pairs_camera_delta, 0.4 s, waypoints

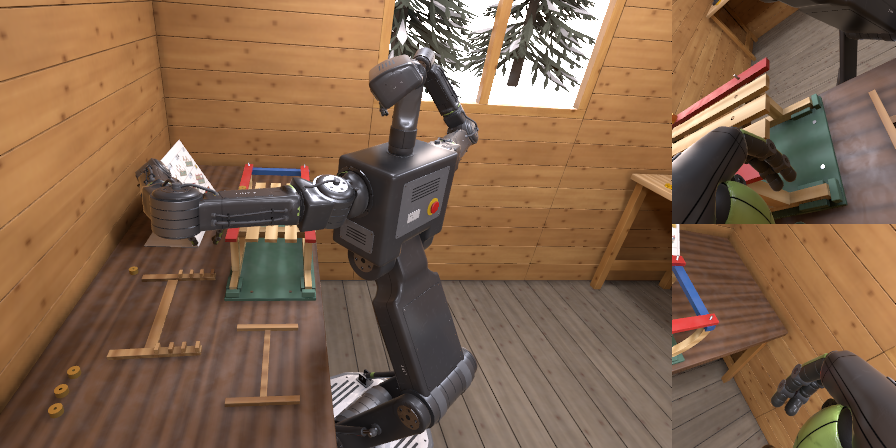R 194 -399 1478, -7 87 48, -58 -43 69, 34, tips 15 22 125, 24 71 126, 6 72 126, -10 40 66, -22 39 60. L -360 43 1122, -8 87 49, -92 13 -38, 36, tips 15 -21 125, 24 -73 126, 6 -72 126, -10 -40 66, -22 -39 60. Base. Camera 831, 7 -87 -48

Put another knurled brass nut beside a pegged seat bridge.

R: position x=+0 y=+0 z=+0 grip=+1 thumb thumb_x=+0 thumb_y=+0 thumb_z=+0 index index_x=+0 index_y=+0 index_z=+0 middle middle_x=+0 middle_y=+0 middle_z=+0 ring ring_x=+0 ring_y=+0 ring_z=+0 little little_x=+0 little_y=+0 little_z=-1 | L: position x=-61 y=+59 z=-42 rotation rx=+2.0 ry=-23.7 rz=-12.7 grip=+1 thumb thumb_x=+0 thumb_y=+0 thumb_z=+0 index index_x=+0 index_y=+0 index_z=+0 middle middle_x=+0 middle_y=+0 middle_z=+0 ring ring_x=+0 ring_y=+0 ring_z=-1 little little_x=+0 little_y=+0 little_z=+0 | base forward=+0 left=+0 turn_left=+0.0
